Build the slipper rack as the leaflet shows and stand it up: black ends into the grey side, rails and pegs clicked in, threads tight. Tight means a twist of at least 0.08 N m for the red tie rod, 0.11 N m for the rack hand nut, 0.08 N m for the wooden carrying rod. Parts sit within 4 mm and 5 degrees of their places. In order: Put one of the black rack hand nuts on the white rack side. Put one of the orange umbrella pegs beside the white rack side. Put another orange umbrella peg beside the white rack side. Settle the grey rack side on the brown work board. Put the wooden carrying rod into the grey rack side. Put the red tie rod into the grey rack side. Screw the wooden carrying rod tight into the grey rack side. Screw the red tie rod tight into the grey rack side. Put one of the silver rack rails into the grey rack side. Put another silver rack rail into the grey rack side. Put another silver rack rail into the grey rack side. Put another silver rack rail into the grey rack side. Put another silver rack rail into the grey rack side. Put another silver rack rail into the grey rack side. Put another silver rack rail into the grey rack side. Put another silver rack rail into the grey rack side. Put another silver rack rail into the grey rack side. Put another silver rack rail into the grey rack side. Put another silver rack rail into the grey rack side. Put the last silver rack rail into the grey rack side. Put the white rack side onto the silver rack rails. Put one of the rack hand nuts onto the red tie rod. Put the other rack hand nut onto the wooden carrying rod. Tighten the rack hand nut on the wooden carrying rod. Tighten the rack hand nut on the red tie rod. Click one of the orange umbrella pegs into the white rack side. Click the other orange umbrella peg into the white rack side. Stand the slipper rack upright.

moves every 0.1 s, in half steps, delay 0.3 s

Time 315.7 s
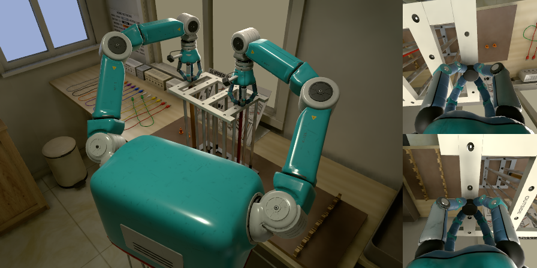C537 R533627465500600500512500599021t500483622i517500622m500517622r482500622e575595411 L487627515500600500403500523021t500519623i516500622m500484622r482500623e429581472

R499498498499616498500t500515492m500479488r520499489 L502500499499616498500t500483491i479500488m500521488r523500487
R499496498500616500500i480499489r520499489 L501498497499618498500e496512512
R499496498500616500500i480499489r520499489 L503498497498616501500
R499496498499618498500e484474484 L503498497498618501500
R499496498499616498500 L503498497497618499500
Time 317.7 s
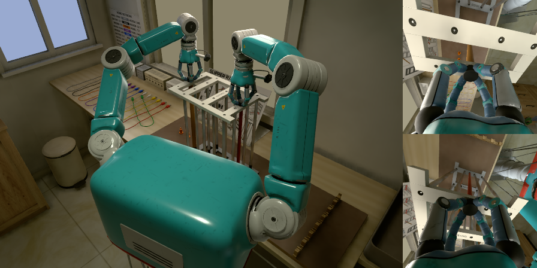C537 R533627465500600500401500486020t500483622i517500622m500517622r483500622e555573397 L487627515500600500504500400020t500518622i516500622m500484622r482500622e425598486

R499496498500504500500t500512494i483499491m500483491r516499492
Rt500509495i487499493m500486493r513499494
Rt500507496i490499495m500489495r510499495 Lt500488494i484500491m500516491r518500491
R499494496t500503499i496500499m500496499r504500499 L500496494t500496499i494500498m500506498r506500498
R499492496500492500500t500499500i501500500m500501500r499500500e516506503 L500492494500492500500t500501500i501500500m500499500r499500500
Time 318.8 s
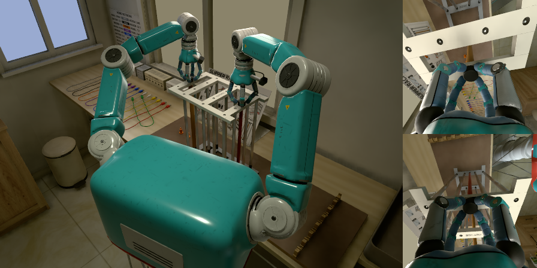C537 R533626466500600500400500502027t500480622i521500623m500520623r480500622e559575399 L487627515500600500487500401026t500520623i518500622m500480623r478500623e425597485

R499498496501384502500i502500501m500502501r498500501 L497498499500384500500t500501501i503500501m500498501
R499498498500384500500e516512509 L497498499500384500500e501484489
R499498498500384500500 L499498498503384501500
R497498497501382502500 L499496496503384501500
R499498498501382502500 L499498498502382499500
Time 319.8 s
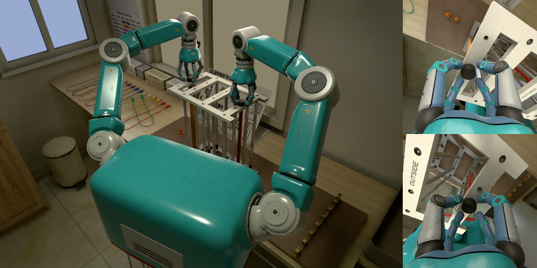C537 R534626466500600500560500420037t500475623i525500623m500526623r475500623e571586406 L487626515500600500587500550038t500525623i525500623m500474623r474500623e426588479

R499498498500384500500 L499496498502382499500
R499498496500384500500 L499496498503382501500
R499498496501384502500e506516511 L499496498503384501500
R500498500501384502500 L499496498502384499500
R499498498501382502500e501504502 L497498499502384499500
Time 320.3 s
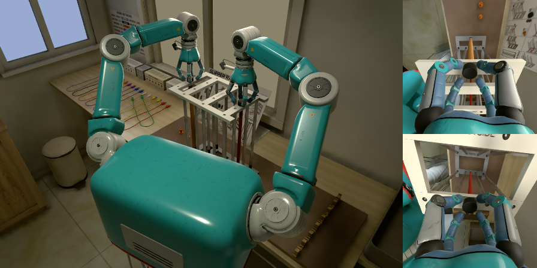C537 R533625465500600500598500517037t500475623i525500623m500526623r475500623e574592410 L487626515500600500494500600038t500525623i525500623m500474623r474500623e428583474

R497500497501382502500e499496498 L497500499502384499500e501498497
R497500497503382501500 L499500496503382501500e499502503
R499500498502390499500t500503500i496500500m500496500r503500500 L499502498500390500500t500495500i497500500m500504500r504500500
R500500500500432500500t500511500i489500500m500489500r511500500 L499500498500432500500t500489500i489500500m500512500r511500500
Rt500504499i493500498m500493498r506500498 L499496498500476500500t500493500i493500500m500508500r507500500
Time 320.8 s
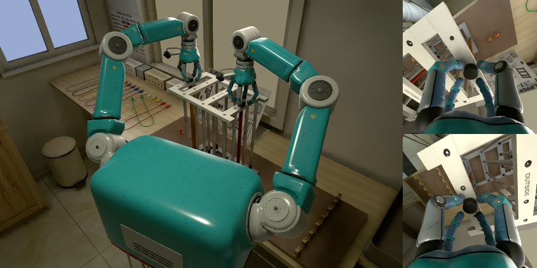C537 R533626465500600500528500596037t500475623i525500623m500526623r475500623e575595411 L487626515500600500408500539038t500525623i525500623m500474623r474500623e430580471

Rt500501500i497500500m500497500r502500500 L497496497500496500500t500495498i492500497m500508497r508500497
R499496496500500500500t500501500i497500499m500497499r501500500 L499498498t500490494i487500493m500513492r514500492
Rt500509497i487500495m500488495r511500496 Lt500484491i480500488m500520487r522500487
Rt500515494i479500490m500479490r520500491 Lt500490495i488500494m500512494r514500493
Rt500512495i481500491m500482491r518500492 Lt500491495
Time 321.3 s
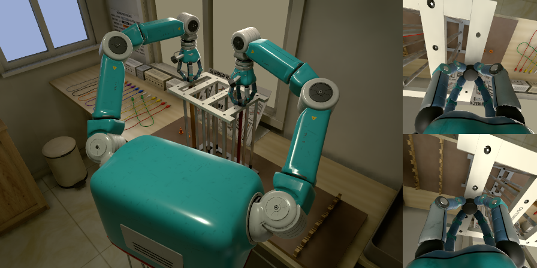C537 R533626465500600500476500597027t500480623i520500623m500520623r480500622e576597412 L487627515500600500401500487024t500519624i518500623m500481623r479500624e430580471

R499498498t500511495i482500491m500482491r517500492
R499500498 L499496496
R499502498500508500500t500512494i481500490m500481490r518500491 L499498496500508500500
R499502498499548498500t500513493i480500489m500480489r519500490 L501498496500548500500
R499502498499590498500t500515493i478500488m500478488r521500489e497482491 L501498497500590500500
R499502498499610498500t500516491i476500486m500476486r523500487 L501498497498610501500t500489494i487500493m500513493r516500492
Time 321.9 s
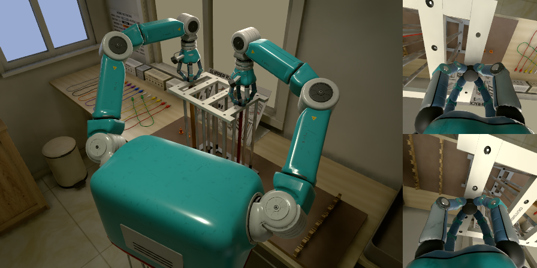C537 R533626465500600500476500597023t500482623i518500623m500518623r482500623e576597412 L487627515500600500401500487022t500518622i516500621m500483621r481500622e430580471

R499502498500614500500 L501498496498614501500t500487494i485500492m500515492r518500491
R501500497500614500500t500515492 L501498497497614499500t500486492i483501490m500517490r520501489
R501500497499614498500e491478486 L501498497497614499500m500517491
R499500498499614498500 L503498497500612500500i483501490
R499500498500614500500 L503498497500614500500t500486493i483501490r519501490e497512510
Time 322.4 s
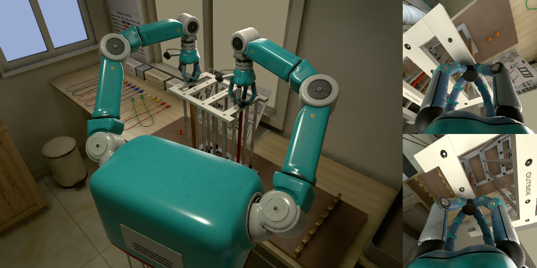C537 R533627465500600500551500586021t500483622i517500623m500518622r482500622e575593410 L487628515500600500420500561021t500518622i516500621m500483621r481500622e428583474

R501500497500612500500 L503498497498614501500
R501500497499614498500e485476486 L503498497498614501500
R499500498499612498500 L503498497497612499500
R499500498500614500500 L504498494497614499500
R499500498500612500500 L504498494498614501500
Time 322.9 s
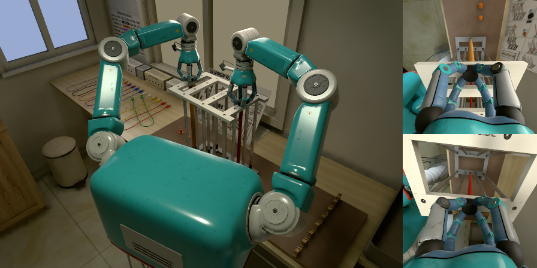C537 R533627465500600500600500495021t500483622i517500623m500518622r482500622e573588407 L487628515500600500516500599021t500518622i516500621m500483621r482500621e426588478

R499500496499614498500e478476484 L504498494498616501500
R499500496499612498500 L504498494497614499500
R499500496500612500500 L504498494499614498500i482501490r519501490e498510507
R499500498500612500500 L504498492500614500500
R499500498499612498500e470480487 L504498492498614501500
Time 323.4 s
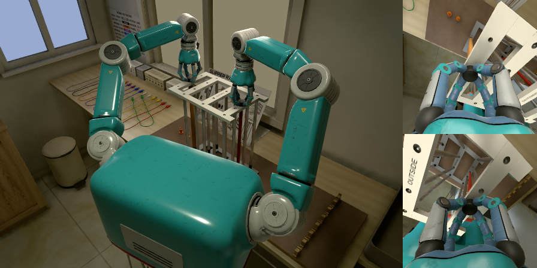C537 R533627465500600500544500410021t500483622i517500622m500518622r482500622e568581403 L487628515500600500594500534021t500517622i517500621m500483621r482500621e425592482

R499500498499614498500 L502498495498614501500
R499500496499614498500 L502498493498614501500
R499500496502612499500 L502498493498612501500
R499500498502612499500 L502498495498614501500e502510506
R499500498499612498500e475492496 L502498493498614501500
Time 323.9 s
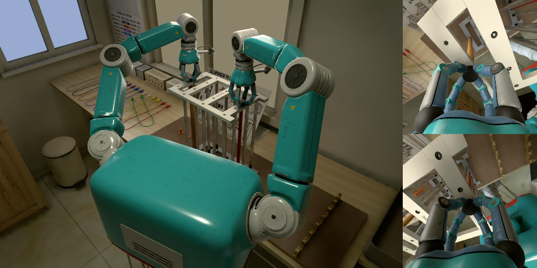C537 R533627465500600500441500419021t500483622i517500623m500518622r482500622e561576399 L487628515500600501574500433021t500517622i516500621m500483621r482500621e425596484

R499500498499614498500i477501487m500477487r522501487e489498499 L502498495498614501500e502500499
R499500498500612500500e500500500 L502498495498614501500
R499498498500604500500 L502498495498606501500
R499498498500566500500 L501498496498568501500i483501491m501517491r520501489
R499498498502524499500
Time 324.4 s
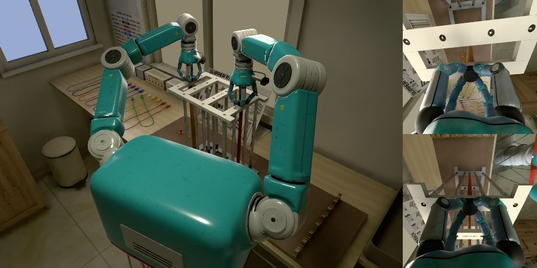C537 R533627465500600500401500513021t500483622i517500623m500518622r482500622e555573397 L487628515500600500477500403021t500517622i516500621m500483621r481500621e425598486

Li484501491m501517491r521501489
L501498496500502500500i484501491m501517491r522501488
Rt500512494i483501491m500483491r517501491 Lt500490495i488501494m500513494r517501492
Rt500504499i494500498m500494498r506500498 Lt500496498i496500498m500505498r506500497
Rt500499500i501500500m500501500r499500500 Lt500501500i501500500m500499500r499500500
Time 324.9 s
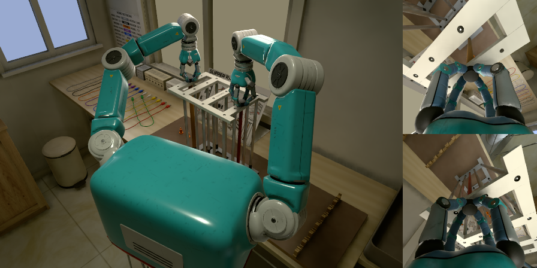C537 R533627465500600500419500559021t500483622i517500622m500517622r483500622e553572397 L487628515500600500433500426021t500518622i515500621m500483621r480500622e425599486

Rt500498500i502500500m500502500r498500500 Lt500502500i502500500m500498500r498500500
Rt500497500i503500500m500503500r497500500 L499498498t500504500i503500500m500497500r498500500
Rt500496500i504500500m500504500r496500500 Li503500500m500497500r498500500
Rt500495500i506500500m500506500r494500500 Li503500500
Rt500496500r496500500
Rt500497500 Lt500501500i503500501m500499500
Rr498500500 Lt500502501i504500502m500498501
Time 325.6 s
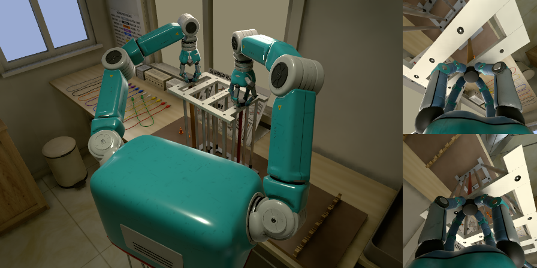C537 R533627465500600500419500559028t500479623i520500623m500521623r479500622e553572397 L487628515500600500432500426028t500521622i518500621m500480622r476500622e425599486

R499496498 Lt500503501i504500502m500497501
R499488498r499500500 L499488498i504500501r499500501
R499478498 L499476498
R499466498 L499464498m500498500
R499458496 L499458498
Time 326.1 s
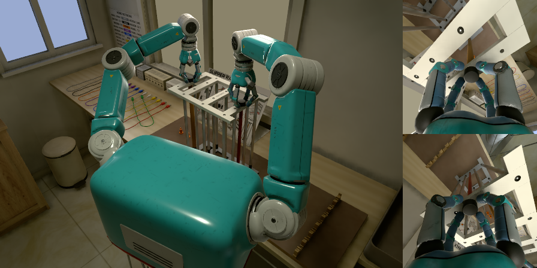C537 R533627465500600500419500559037t500475623i525500623m500526623r475500622e553572397 L487628515500600500432500426034t500524623i523500623m500477623r476500622e425599486

R499462498 L499462498t500501500
R499472498 L497472499500496500500t500497501i497500501m500503501r504500500
R497484499 L491482511499476498500t500494498i491500497m500509497r510500496
L482492527501454497500t500497500i498500500m500502500r503500500e497486491
L472500541501432497500t500493497i490500496m500510496r511500496e492484490
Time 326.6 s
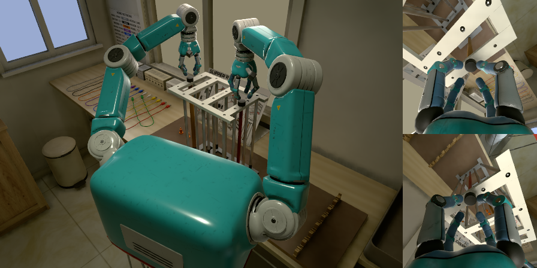C537 R534618465500600501419500559037t500475623i525500623m500526623r474500622e552572396 L487619515500600500433500426037t500525623i525500623m500474623r474500623e429596484

R496496499500498500500t500495500i505500500m500505500r495500500 L468508549499416496500t500486494i481500491m500519491r519500491e491496499
R480486511508486506500t500486500i513500500m500513500r487500500 L469524553499408498500t500498499i497500499m500503499r503500499
R460478524517470513500t500479500i521500500m500521500r479500500 L468542555498404501500t500505502i507500503m500494503r492500503
R443470536525454517500t500474500i526500500m500526500r474500500 L473556551498404501500i513500506m500488506
R430464543532446519500t500480500i522500500m500521500r478500500 L478568548496402501500t500506503
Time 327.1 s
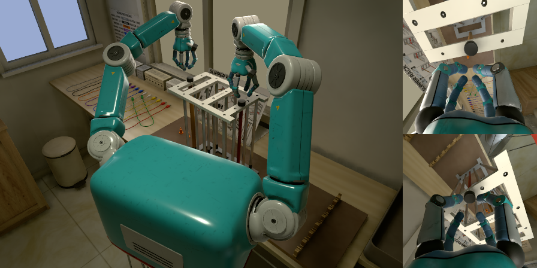C537 R532617466499600501418499557041t500473623i527500623m500527623r473500622e551572397 L481619525503600500485500401011t500513619i511500618m500489618r490500618e428594483

R430464543533448516500m500514500r486500500 L483578544497404503500
R437468538532454512500 L486586541497402503500
R456478526524468509500 L488592538499402503500
R475484513515482506500 L488596534499404504500e501534515
R489490504507492502500 L491600530499404504500
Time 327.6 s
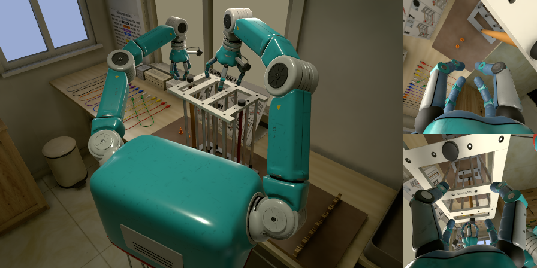C537 R515608477480595522404476513097t500444623i555500623m500555623r445500623e551574400 L475638539502600497570497429029t500522623i521500623m500479623r479500623e427602488

L493602530499402504500
L491606529499402504500
L490606527501404504500
L491606522503404503500
L490608520505402502500
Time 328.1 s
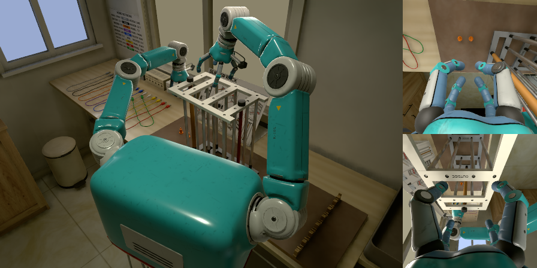C537 R510606480474592528404473498100t500443623i557500623m500557623r444500623e551575401 L473667549501600496599500514030t500522623i522500623m500479623r478500623e428613492

L490606520505402502500
L489604518505406502500
L490592514505416502500
L491576510504428501500
L494552506504450501500
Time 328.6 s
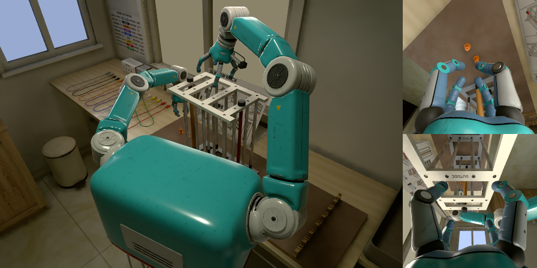C537 R510606480474592528404473499100t500443623i557500623m500557623r444500623e551575401 L470697556501600498548501588030t500522623i522500623m500479623r478500623e431629496

L495530504504470501500
L498510501
L497500499500496500500
L499496498
hold
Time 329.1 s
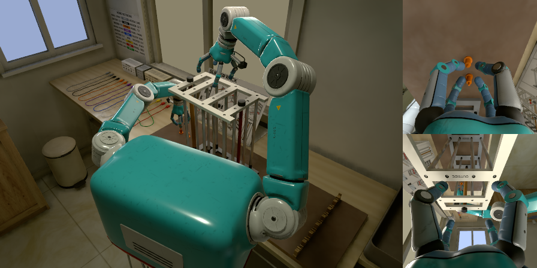C537 R510606480474592528404473499100t500443623i557500623m500557623r444500623e551575401 L469714558500600502500498600030t500522623i522500623m500479623r478500623e434640496

hold
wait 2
L497506497
L496518495
L494530496
L496536495
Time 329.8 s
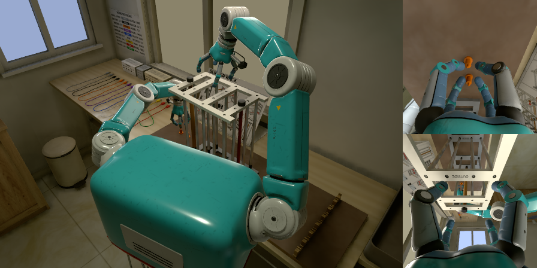C537 R510606480474592528404473499100t500443623i557500623m500557623r444500623e551575401 L469714558500600501500499600030t500522623i522500623m500479623r478500623e435640496

L499532496
L499522498t500495500i496500500m500504500r503500500
L499508498i495500500m500505500r504500500
Lt500494500
Lt500494500i495500500m500505500r504500500
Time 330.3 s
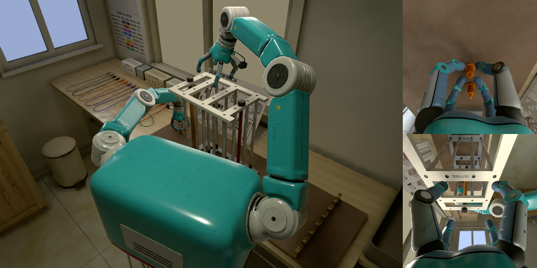C537 R510606480474592528404473499100t500443623i557500623m500557623r444500623e551575401 L468723557500600501500499600029t500522623i522500623m500479623r478500623e435645496

Lt500495500i495500500m500505500r504500500
Lt500495500i495500500m500505500r504500500
Lt500495500i495500500m500505500r504500500
Li495500500m500505500r504500500
Lt500500499m500501499r505500500
